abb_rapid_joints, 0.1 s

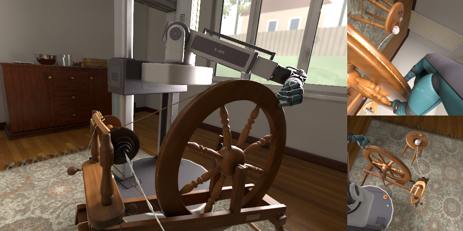R joints -28 73 71 -68 -104 30, 511 37 795, -49 -82 -30, 87 -50 -7, 23, tips 15 19 122, 15 76 123, 6 36 86, -9 31 78, -18 32 71. Torso joints 532. Camera 717 -724 887, -66 71 -23, 72 69 7
MoveAbsJ [-28.4,72.8,71.0,-67.6,-104.0,30.3], vmax, fine, tool0;
g_MoveTo 22.5;
Set_thumb [14.9,18.7,122.4];
Set_index [15.1,76.3,123.1];
Set_middle [6.2,36.2,86.5];
Set_ring [-8.6,31.4,78.4];
Set_little [-18.5,32.2,70.6];
Set_torso [532.4];

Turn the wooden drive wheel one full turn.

MoveAbsJ [-24.8,75.5,31.5,-68.2,-101.2,27.3], vmax, fine, tool0;
g_MoveTo 10.3;
Set_thumb [15.9,28.7,120.4];
Set_index [16.0,64.3,122.1];
Set_middle [6.2,35.2,83.5];
Set_ring [-8.6,30.4,74.4];
Set_little [-17.5,32.2,67.6];
